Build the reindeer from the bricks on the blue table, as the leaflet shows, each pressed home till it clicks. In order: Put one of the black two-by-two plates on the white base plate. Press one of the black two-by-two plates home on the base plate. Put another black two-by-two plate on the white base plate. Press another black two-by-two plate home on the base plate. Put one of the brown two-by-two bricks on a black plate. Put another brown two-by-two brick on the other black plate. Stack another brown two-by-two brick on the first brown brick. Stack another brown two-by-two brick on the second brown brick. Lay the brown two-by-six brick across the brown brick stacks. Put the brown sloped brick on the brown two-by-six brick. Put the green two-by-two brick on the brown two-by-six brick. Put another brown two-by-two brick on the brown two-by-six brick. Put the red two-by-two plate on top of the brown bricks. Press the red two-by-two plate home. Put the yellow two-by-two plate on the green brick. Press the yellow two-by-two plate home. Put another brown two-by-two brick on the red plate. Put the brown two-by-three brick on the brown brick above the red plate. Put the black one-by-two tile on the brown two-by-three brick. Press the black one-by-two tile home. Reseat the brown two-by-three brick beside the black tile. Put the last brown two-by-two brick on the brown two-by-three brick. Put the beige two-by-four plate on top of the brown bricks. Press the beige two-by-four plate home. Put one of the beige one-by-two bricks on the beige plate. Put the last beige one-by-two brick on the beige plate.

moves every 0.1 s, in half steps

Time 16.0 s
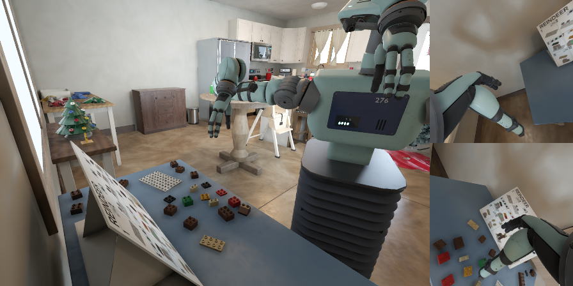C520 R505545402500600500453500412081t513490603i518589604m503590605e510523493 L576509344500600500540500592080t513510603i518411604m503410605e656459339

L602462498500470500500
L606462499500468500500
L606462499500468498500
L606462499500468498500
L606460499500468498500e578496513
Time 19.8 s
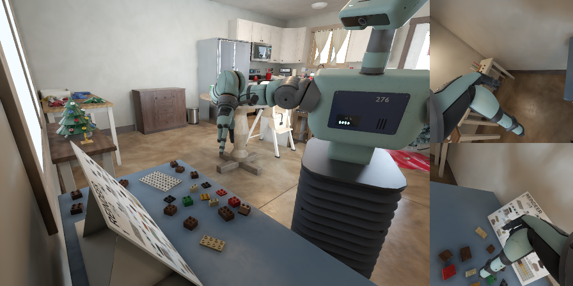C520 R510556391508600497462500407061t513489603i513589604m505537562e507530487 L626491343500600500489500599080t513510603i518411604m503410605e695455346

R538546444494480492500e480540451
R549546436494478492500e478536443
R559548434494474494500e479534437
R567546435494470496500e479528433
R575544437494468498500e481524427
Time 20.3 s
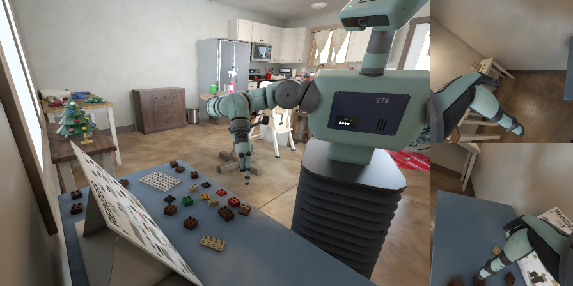C520 R524570374514599495485498401061t513489603i513589604m505537562e501538471 L626491343500600500489500599080t513510603i518411604m503410605e695455346

R579544441496466500500e483520423
R580542449498466502500e485510421
R580538457498466506500e487500423
R573534467498466508500e489494427
R567532477498468508500e493488434
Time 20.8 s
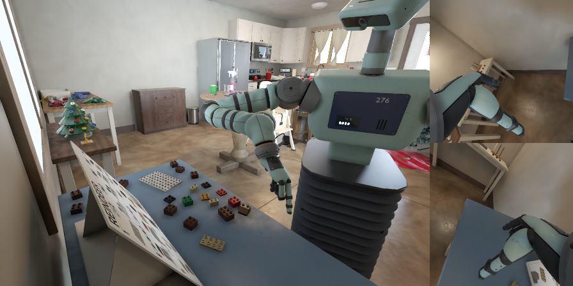C520 R544581361510599498517496402061t513489603i513589604m505537562e497540450 L626491343500600500489500599080t513510603i518411604m503410605e695455346

R557532484500470510500e495484440
R546528492500472510500e496480448
R536522496500476508500e498482456
R526516499500482508500e500484464
R520512501502488506500e499486472
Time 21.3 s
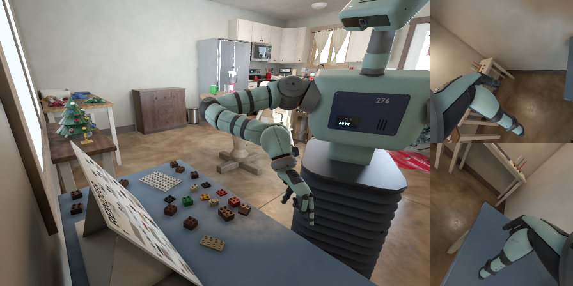C520 R554588359502600499537499407061t513489603i513589604m505537562e496535437 L626491343500600500489500599080t513510603i518411604m503410605e695455346

R512508503502492504500e501490482
R506502502e500496490
R504498502500498500500e500500496
Re500500498
hold
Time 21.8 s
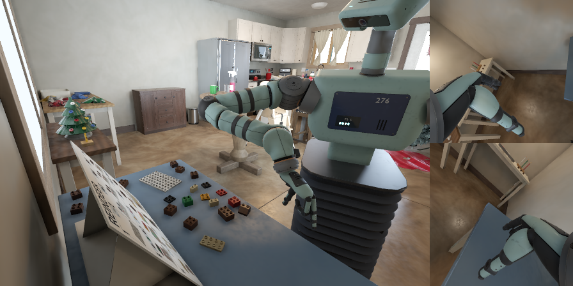C520 R555590360500600500541500409061t513489603i513589604m505537562e496534434 L626491343500600500489500599080t513510603i518411604m503410605e695455346

hold
hold
hold
R502494502
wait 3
B499498500
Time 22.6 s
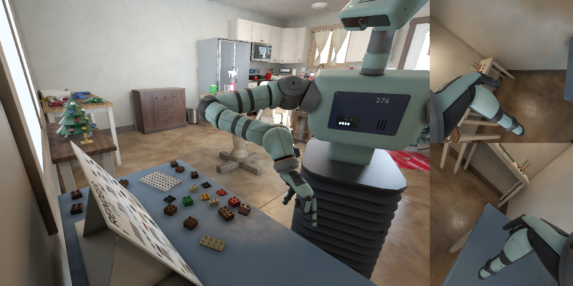C520 R555589360500600500541500409061t513489603i513589604m505537562e496534434 L626491343500600500489500599080t513510603i518411604m503410605e695455346

B497493501
B494485503
B491477505
R496498506498500500500 B488468507
R498498506 B485460508
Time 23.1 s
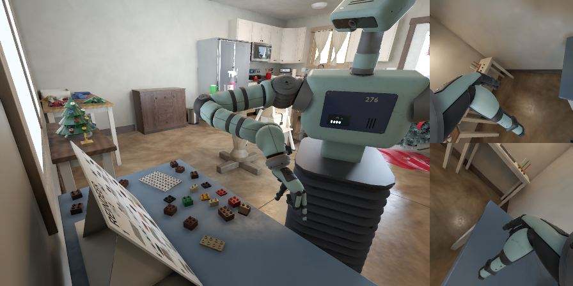C520 R550589366500600500542500409061t513489603i513589604m505537562e489534441 L621491350499600501488499599080t513510603i518411604m503410605e689455355

B482454509
B480449510
B478444511
B477440512
B476438512
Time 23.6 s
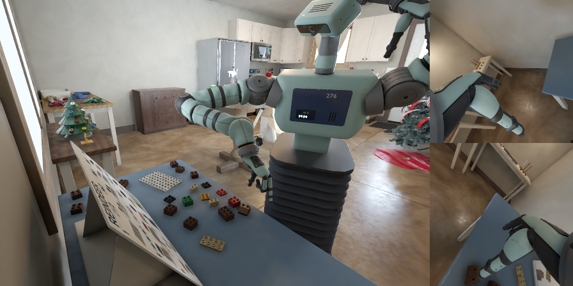C520 R532589387500600500546500411061t513489603i513589604m505537562e468534458 L604491374500600500484500599080t513510603i518411604m503410605e672455380

B476436512
B476436512
B476437513
B476439513
B478442511
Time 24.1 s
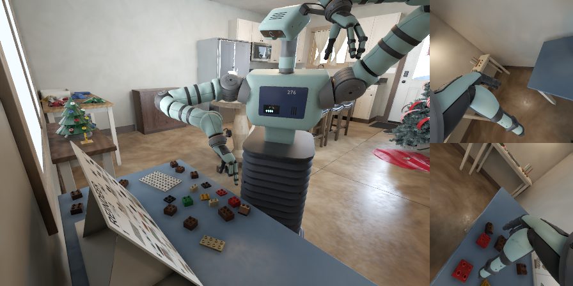C520 R510589410500600500550500413061t513489603i513589604m505537562e443534478 L581491400500600500479500598080t513510603i518411604m503410605e650455410

B479446510
B481451510
B484458509
B486465507
B489472505
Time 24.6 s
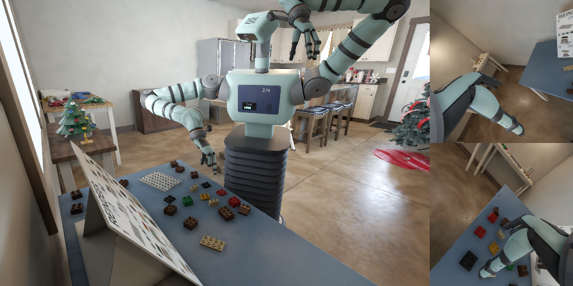C520 R492589426500600500553500415061t513489603i513589604m505537562e424534491 L564491419500600500476500597080t513510603i518411604m503410605e633456431

B492480504
B496489502
hold
hold
hold
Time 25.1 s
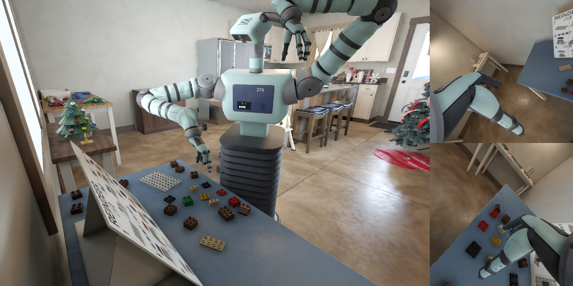C520 R489589429500600500554500416061t513489603i513589604m505537562e419534494 L561491423500600500475500597080t513510603i518411604m503410605e629456436

hold
hold
hold
hold
hold
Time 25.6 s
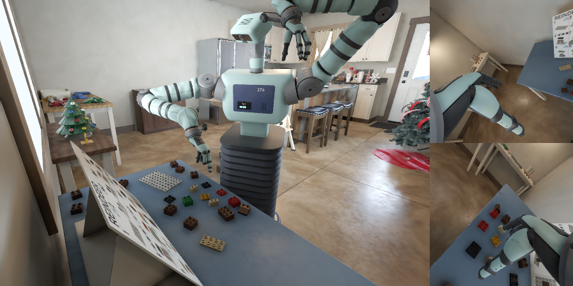C520 R489589430500600500554500416061t513489603i513589604m505537562e419534495 L561491423500600500475500597080t513510603i518411604m503410605e629455436

R504518500t500501500i500499500
R504540502t500507501i500494501
R504558502t500510499i500489496
R504568502t500512494i500485489
R504564502t500513487i500487487
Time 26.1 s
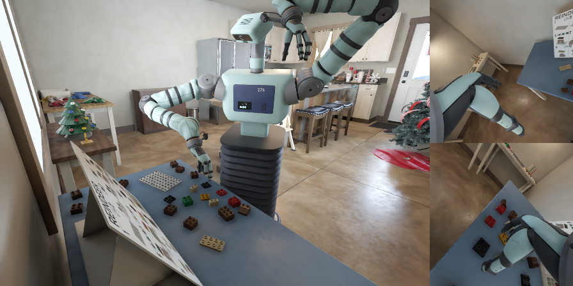C520 R489602430500600500554500416043t513500603i513575601m505537562e421543495 L561491423500600500475500597080t513510603i518411604m503410605e629455436

R502548502t500510488i500491491
R502524502t500504493i500497496
R502506502500502502500t500503497i500498499
Rt500501500i500498500
Rt500505500i501494499m500500499
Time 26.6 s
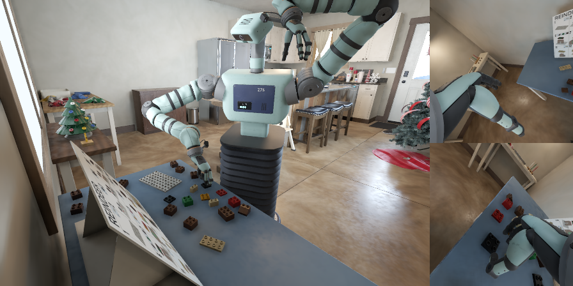C520 R490609430500600500553500415029t513510591i513567591m505537562e423547496 L561491423500600500475500597080t513510603i518411604m503410605e629455436

Rt500502499i500499500m501500500
R506500498i500502500
R512504495m500500501
R510516496
R504524498
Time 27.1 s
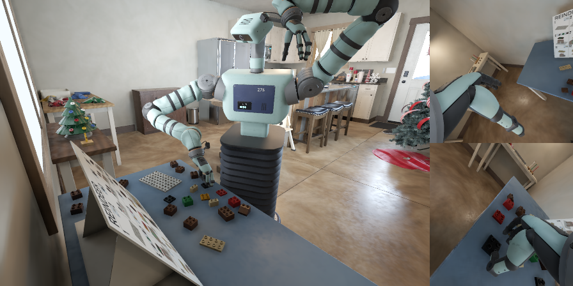C520 R491611429499600500553500415027t513512590i513567591m505537562e424550495 L561491423500600500475500597080t513510603i518411604m503410605e629455436

R502522500
R500516502
R500512502
R500512502
R500514502
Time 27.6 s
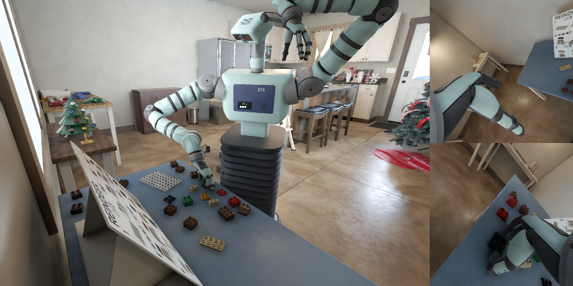C520 R491614429499600500553500415027t513513590i513567590m505537563e425552495 L561491424500600500475500597080t513510603i518411604m503410605e629455436

hold
Rt501499501i500500502
hold
R500512502t500499501
R500506504500498498500
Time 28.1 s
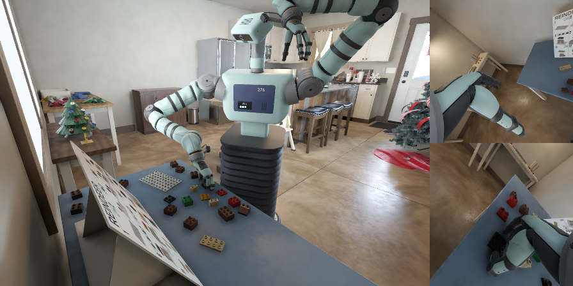C520 R491614429499600500553500415027t513512590i513567591m505537563e425552495 L561491423500600500475500597080t513510603i518411604m503410605e629455436

R502500506t500502500i500498501
R502500508t500505500i500495501
hold
Ri500495500
Ri500495500
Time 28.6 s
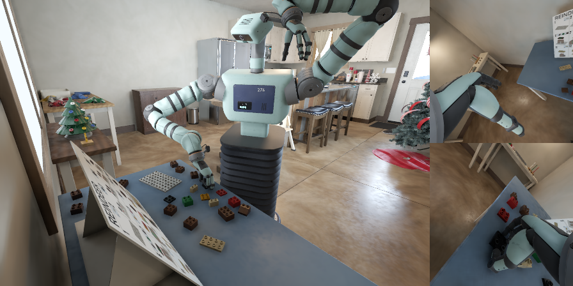C520 R492614429500600500554499416020t513517590i514562591m505537563e425552495 L561491423500600500475500597080t513510603i518411604m503410605e629455436

R500500502i500495500
Rt500496500i501496501
Rt500497500i500500501
Rt500504499i500496499m500500499
Rt501511498i501491497m500500497
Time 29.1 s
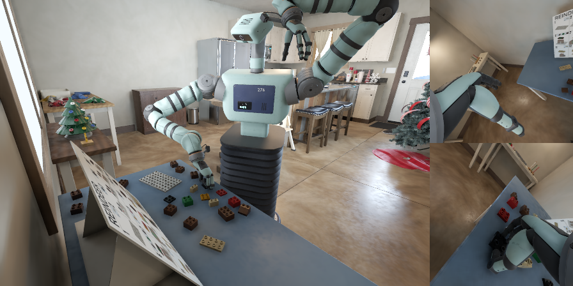C520 R492614429500600500554500416018t513517590i514558591m505537562e425552495 L561491423500600500475500597080t513510603i518411604m503410605e629455436

Rt501515496i502487495
Rm500500497
Rt501514496i502487495m500500497
hold
Rm500500497
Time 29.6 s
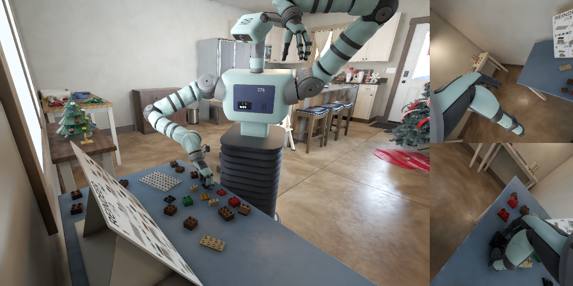C520 R491614429500600500554500416016t513519591i514558591m505537557e425552495 L561491423500600500475500597080t513510603i518411604m503410605e629455436

R500496500
R496478502
R490460504500504500500i503486494m500500498
R474458509500516500500
R455466514500528500500
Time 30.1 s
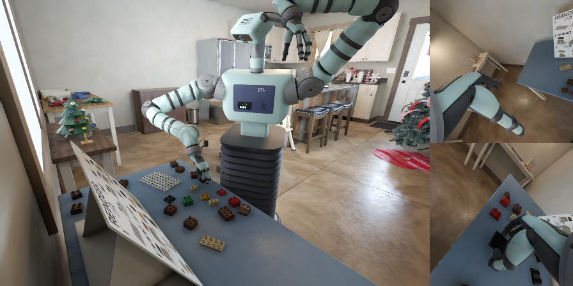C520 R487607430500600500547500411016t513519591i516558591m505537554e422547497 L561491423500600500475500597080t513510603i518411604m503410605e629455436

R445478516500534500500t502514495m500501498
R439488515500536502500
R439494515498534502500
R439498517498534502500
R439498517500534500500
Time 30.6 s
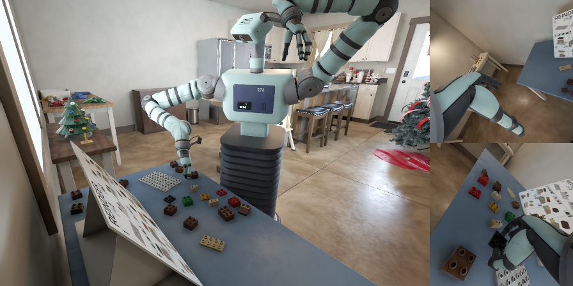C520 R470605435500600499515499401017t514519591i516558591m505538553e418542510 L561491423500600500475500597080t513510603i518411604m503410605e629455436

R439498515500534500500
R439500515500534502500
R439500517500534502500
R439500517500536500500
R439500515498536500500e497480522
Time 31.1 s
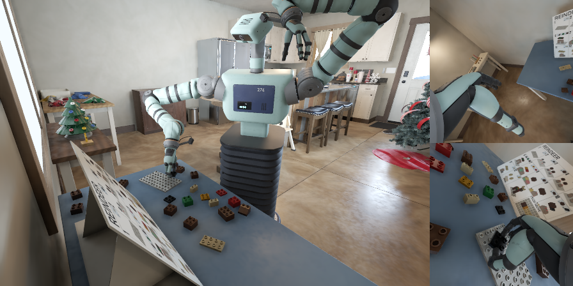C520 R453606439500600500482500402017t514519591i516558591m505538553e417537520 L561491423500600500475500597080t513510603i518411604m503410605e629455436

R441500516498534502500
R441502518500534502500
R439502517500534502500
R441502516500534502500
R449506514500528502500
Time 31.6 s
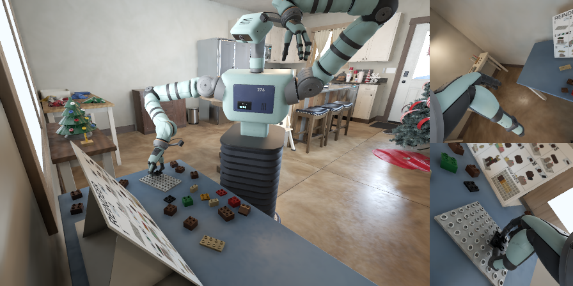C520 R438607443499600499454499411017t514519591i516558591m505538553e417533525 L561491423500600500475500597080t513510603i518411604m503410605e629455436

R461510512500522500500
R478506507500512500500
hold
hold
hold
hold
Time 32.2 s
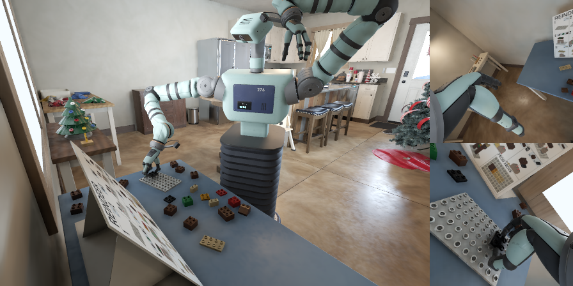C520 R432609444499600499446499416017t514519591i516558591m505538553e417533526 L561491423500600500475500597080t513510603i518411604m503410605e629455436

R500498506500504498500
R496498510498506496500
R496498508498504496500
hold
hold
hold
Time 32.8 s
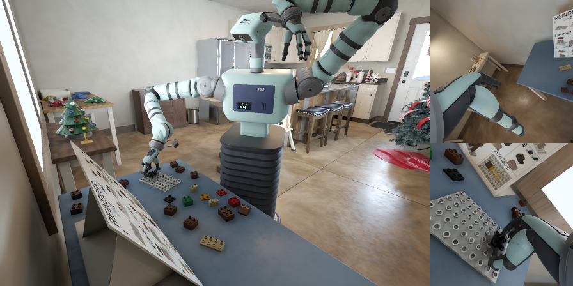C520 R431609445502600499443500418017t514519591i516558591m505538553e417532527 L561491423500600500475500597080t513510603i518411604m503410605e629455436

R502502502
R502508502502500500500
R502508502
R502506500
R504504500
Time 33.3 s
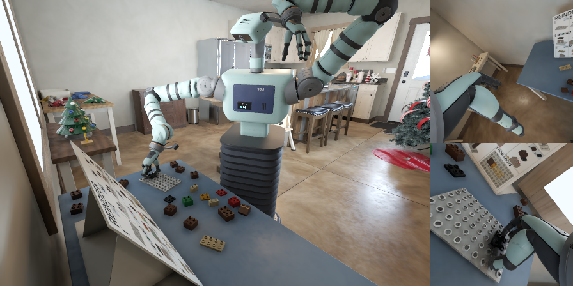C520 R431612445502600499443501418017t514519591i516558592m505538553e417534527 L561491423500600500475500597080t513510603i518411604m503410605e629455436

R502502502
R502502502
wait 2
Rt502510497i500489496
Rt501504499i500496499
Rt500499500i501500500
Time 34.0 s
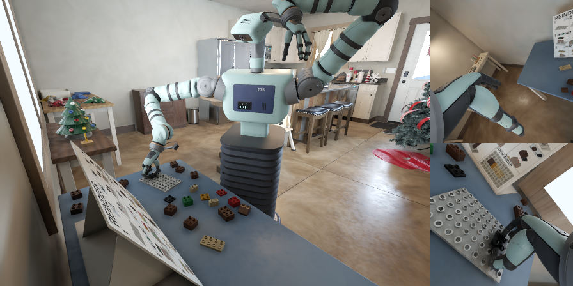C520 R431612445502600500443501418017t514519591i515558592m505538553e417534527 L561491423500600500475500597080t513510603i518411604m503410605e629455436

Rt500498500i501501500
Rt500497500i500502500
Rt500497500i500503500
Rt500495501i500504500
Ri500505500
Rt499495501
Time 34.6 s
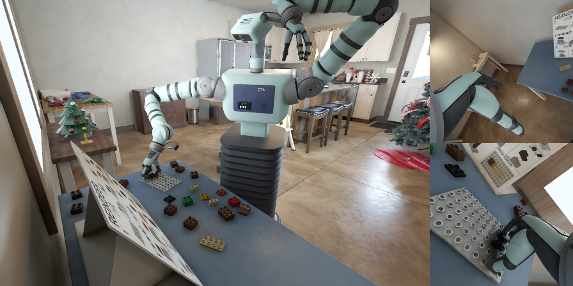C520 R431612445502600499443501418023t514515590i516563591m505538553e417534527 L561491423500600500475500597080t513510603i518411604m503410605e629455436

Ri499503501
R502500502i499502501
R502492504
R502486504t501502500i498498500m500499510
R502484500500498502500t501504499i499495498m500499509
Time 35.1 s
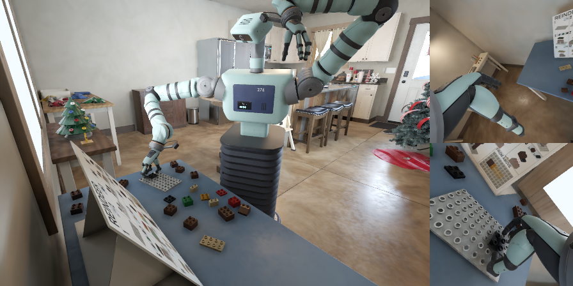C520 R431610446502600500443501418024t513513591i514564592m505536558e417533527 L561491423500600500475500597080t513510603i518411604m503410605e629455436

R504486496500494504500t501510498i500490497m500500505
R504490498t500503500i500499500m500500503
Rt500503500i500497500m500500501
Rt500498501i499504502m500500502
Rt500499500i500498501
Rt501503500i501496501
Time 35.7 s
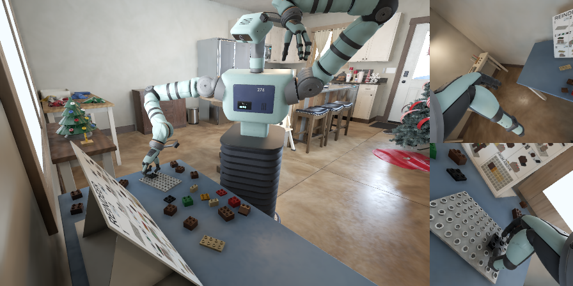C520 R431609445500600500445500416018t514518590i514560592m505537562e417532527 L561491423500600500475500597080t513510603i518411604m503410605e629455436

Rt501504500i501495500
Rt501504500i501495500
Rt500503500i500496500
Rt500503500
Rt500503500
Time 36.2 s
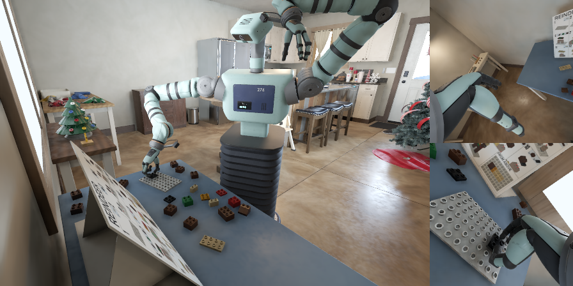C520 R431609445500600500445500416009t514523590i515553592m505537563e417532527 L561491423500600500475500597080t513510603i518411604m503410605e629455436

Rt500503500
Rt500500499i500498499
Rt500503498i501494497m500500498
Rt501507497i502492496m500500497
R502500500
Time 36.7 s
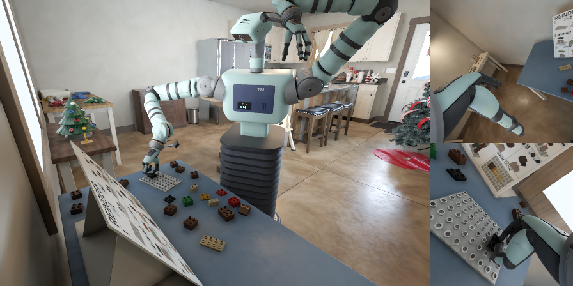C520 R431609445500600500445500416002t515528589i516547589m505537561e417532527 L561491423500600500475500597080t513510603i518411604m503410605e629455436

R502506500t500499501i499505502m500500502
R502514502t499496502
R502520502m500500502
R502522504t499496503i498506503
R500524504502500500500t499495504i498507505
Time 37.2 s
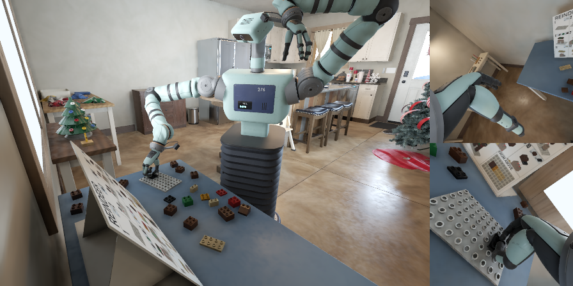C520 R431611445500600499445499416000t515530587i516548588m505537562e417534526 L562491424500600500475500597080t513510603i518411604m503410605e629455436

R500524502t500494505
R500520502t500493505i498507506
R500508502t500493506i498508507
R500492502t499488506i497513507
R502476502t500486505i497515506
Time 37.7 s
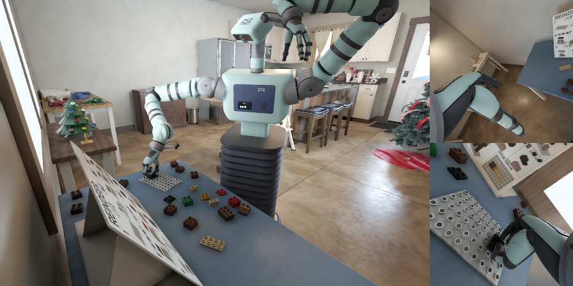C520 R431610445500600500446500416006t514526591i515552592m505537562e417533526 L561491423500600500475500597080t513510603i518411604m503410605e629456435

R502464502t500488503i498511503
R502468504t500498499i500499498
Rt500504498i501495497
Rt500506497i501495497
hold
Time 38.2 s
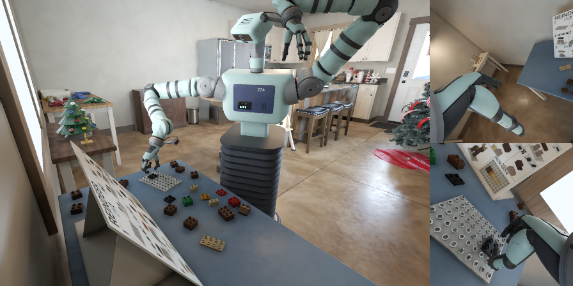C520 R431605445500600500445500416016t514519592i514558592m505537562e417529527 L561491423500600500475500597080t513510603i518411604m503410605e629455436

hold
Ri500499500
R510496490t499492500i499507500
R525496469t499489501i499510500e501532468
R540498446500502500500e504552446
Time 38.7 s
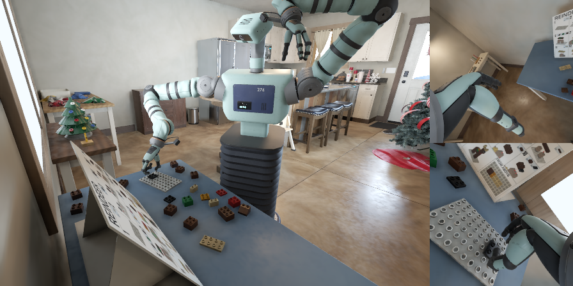C520 R433605443500600500445500416018t514519590i514560592m505537562e417532524 L561491423500600500475500597080t513510603i518411604m503410605e629455436

R553498426500504500500t499496500
R562496415
R566496411500502500500
R566496411500504500500
R566498413
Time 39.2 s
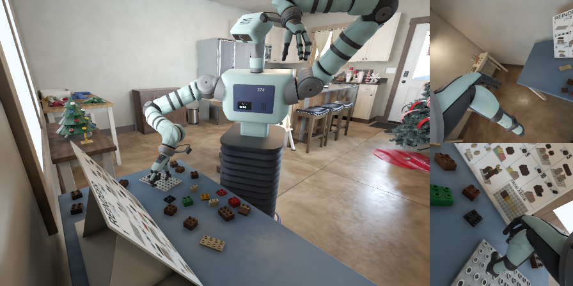C520 R448606421501600501443501418027t513512591i513567591m505537562e423551501 L561491423500600500475500597080t513510603i518411604m503410605e629455436

R557502424498502502500
R544508444
R527508467
R511502488
hold
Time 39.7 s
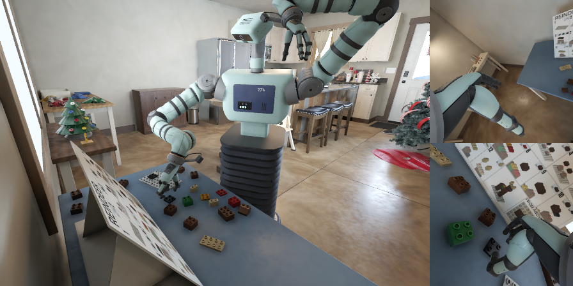C520 R459607405500600500442500419027t513512591i513567591m505537562e431558487 L561491423500600500475500597080t513510603i518411604m503410605e629455436

hold
hold
hold
R498502504500502500500
R496506508e496496502
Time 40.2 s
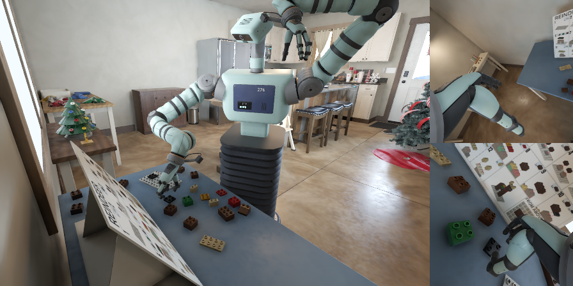C520 R459608405500600500442500419027t513512591i513567591m505537562e431558487 L561491423500600500475500597080t513510603i518411604m503410605e629455436

R496516506
R498524504
R500524502
R502518502
R502510500
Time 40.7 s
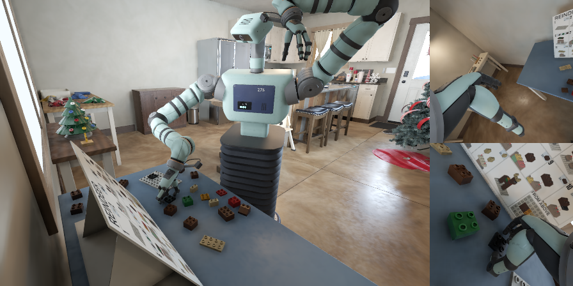C520 R458614406500600500441500419027t513512591i513567591m505537562e432559488 L561491423500600500475500597080t513510603i518411604m503410605e629455436

R502504500
hold
R500502502
Rt501503500i500497501
Rt501505500i500495501
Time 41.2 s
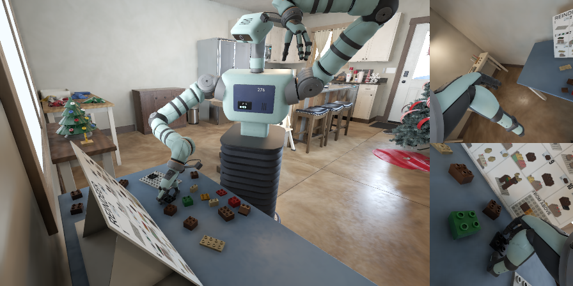C520 R458614406500600500441500419027t512513590i513567591m505537562e432560488 L561491423500600500475500597080t513510603i518411604m503410605e629455436

hold
Ri501495500
Ri501495500
hold
Rt500496500i500496501
